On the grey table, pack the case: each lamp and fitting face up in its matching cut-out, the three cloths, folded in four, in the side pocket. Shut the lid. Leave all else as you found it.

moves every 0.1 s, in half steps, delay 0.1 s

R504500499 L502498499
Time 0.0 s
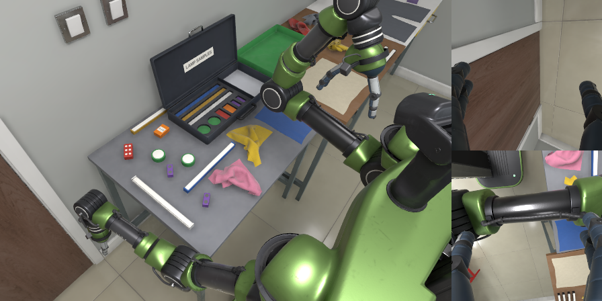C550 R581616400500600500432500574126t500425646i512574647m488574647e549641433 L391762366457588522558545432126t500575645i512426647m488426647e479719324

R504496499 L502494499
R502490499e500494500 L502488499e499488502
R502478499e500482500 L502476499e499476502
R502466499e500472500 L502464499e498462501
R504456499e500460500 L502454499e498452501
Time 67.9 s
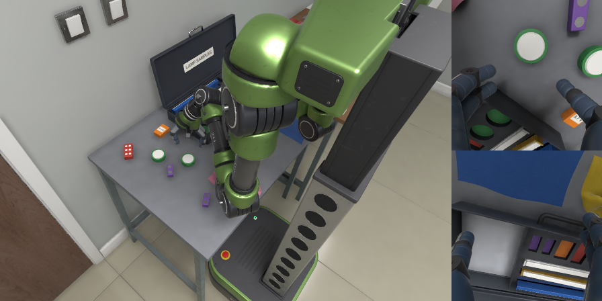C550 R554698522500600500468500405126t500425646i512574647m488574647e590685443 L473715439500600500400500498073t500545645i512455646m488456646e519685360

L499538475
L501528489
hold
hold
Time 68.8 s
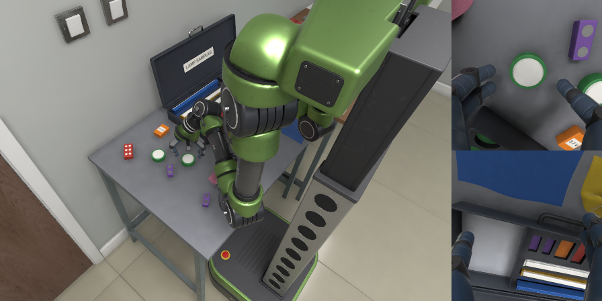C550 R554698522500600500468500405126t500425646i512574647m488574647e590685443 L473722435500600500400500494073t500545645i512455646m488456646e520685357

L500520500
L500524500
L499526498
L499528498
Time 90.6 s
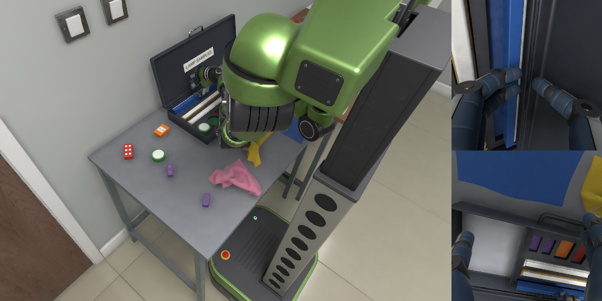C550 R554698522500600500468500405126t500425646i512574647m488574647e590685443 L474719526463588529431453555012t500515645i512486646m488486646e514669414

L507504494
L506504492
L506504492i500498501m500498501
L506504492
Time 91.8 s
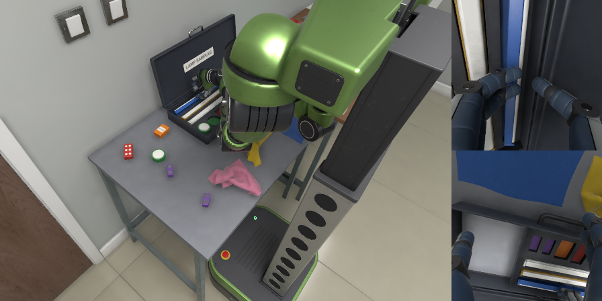C550 R554698522500600500468500405126t500425646i512574647m488574647e590685443 L476720524464588529431453555012t500515645i512486647m488486647e515671412

Lm500499500
hold
hold
hold
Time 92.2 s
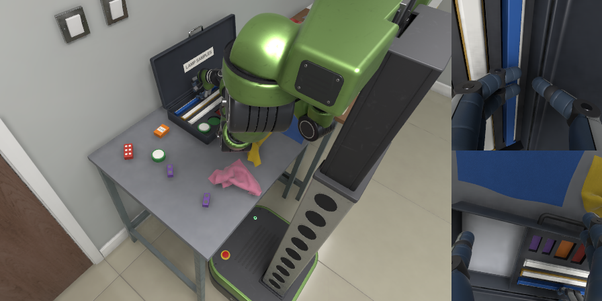C550 R554698522500600500468500405126t500425646i512574647m488574647e590685443 L476720524464588529431453555013t500515645i512485647m488485647e515671412

L501500498
hold
L501504498
L501504498
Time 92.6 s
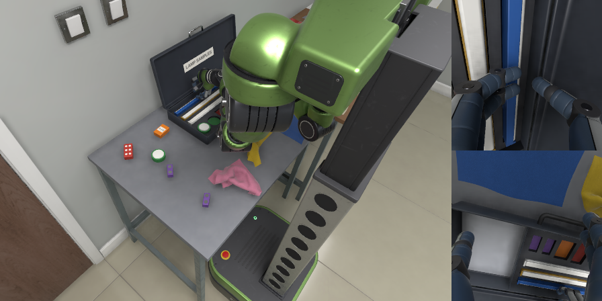C550 R554698522500600500468500405126t500425646i512574647m488574647e590685443 L477721524464588530431453555013t500515645i512485647m488485647e515671412

L501504498
L501504498
L503504495
L503504495
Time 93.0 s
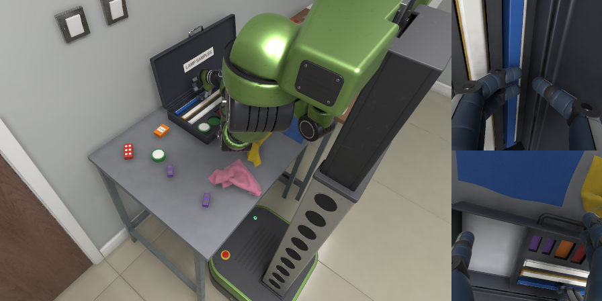C550 R554698522500600500468500405126t500425646i512574647m488574647e590685443 L477721524463588530431453555012t500515645i512486646m488486646e515671412

L505504494i500499500
L505502494m500499501
L506502492
L506502492498500501500t500499500i500498501m500498501
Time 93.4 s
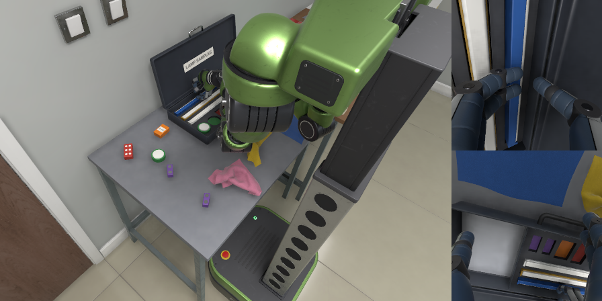C550 R554698522500600500468500405126t500425646i512574647m488574647e590685443 L477722524463588530431453555012t500516645i512487646m488487646e515671412

L506502492i500497501
L506502492
L504502493m500496501
L504502493i500496501
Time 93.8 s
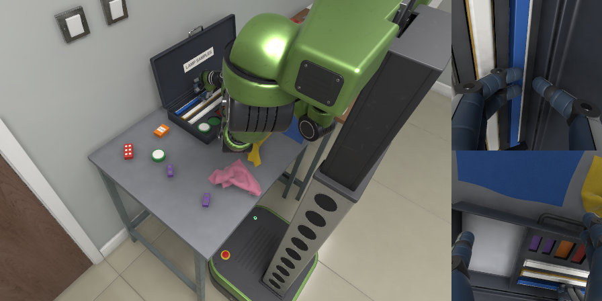C550 R554698522500600500468500405126t500425646i512574647m488574647e590685443 L479722523463588529431453556011t500516645i512487646m488488646e515671411

L504502493i500496502m500495502
L504502493i500496502
Li500496502m500495502
hold
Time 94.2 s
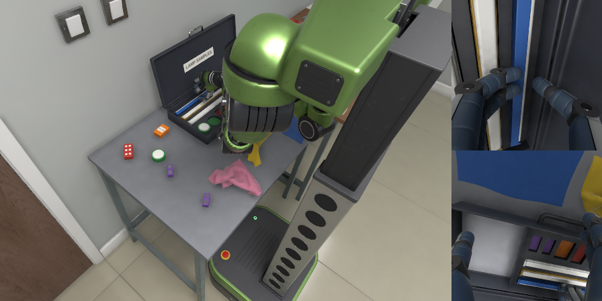C550 R554698522500600500468500405126t500425646i512574647m488574647e590685443 L479721523463588529431453556012t500516645i512486646m488487646e516672411

Li500496501
hold
Lm500495501
Li500495502m500494502
L501504496
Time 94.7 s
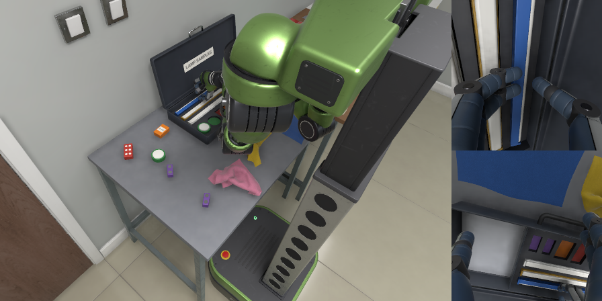C550 R554698522500600500468500405126t500425646i512574647m488574647e590685443 L479721523463588529431453556012t500516645i512486646m488486646e516672411

L500506494
L502508493
L502508493
L502508493
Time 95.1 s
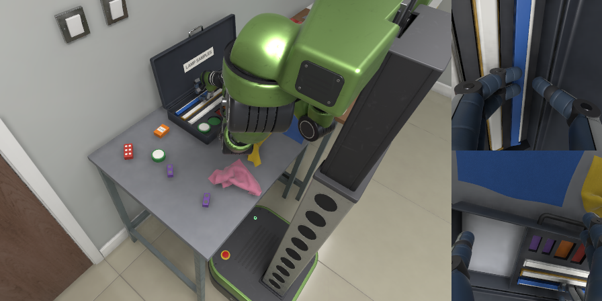C550 R554698522500600500468500405126t500425646i512574647m488574647e590685443 L480721522463588529431453556012t500516645i512486647m488486646e516672410

L500510494
Lm500494502
L499512496
L499514496
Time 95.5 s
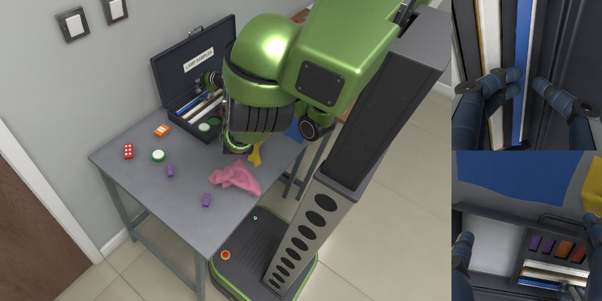C550 R554698522500600500468500405126t500425646i512574647m488574647e590685443 L480721522463588529431453556012t500516645i512487646m488487646e516672410

L497514497499500498500i500494502m500493502
L497514497497500497500
L496514499496500495500i500492503
L496514499494500495500m500491503
